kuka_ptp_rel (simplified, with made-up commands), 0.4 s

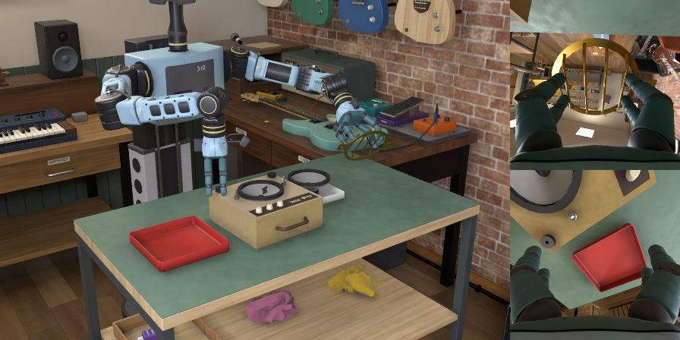R joints 86 39 -76 72 -97 100 -111, 575 -258 157, 0 0 -100, 80 -60 0, 112, tips 18 -78 124, 19 78 124, -19 78 124, -19 -78 124. L joints 74 38 -66 79 -123 48 120, 728 159 215, 78 -29 -56, 27 95 -12, 79, tips 19 48 131, 19 -47 131, -19 -47 131, -19 48 131. Torso joints 707. Base. Camera 1795 -1175 770, -71 61 -36, 66 75 -1

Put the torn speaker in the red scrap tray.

R: PTP_REL {A1 -0.59, A2 3.61, A3 0.71, A4 2.65, A5 0.76, A6 -0.47, A7 -0.90}
L: PTP_REL {A1 0.89, A2 -0.95, A3 -0.51, A4 2.38, A5 -3.02, A6 2.20, A7 3.47}
L: GRIP(64.1)
SET_base({forward -16.5, left 73.4, turn_left 6.89})
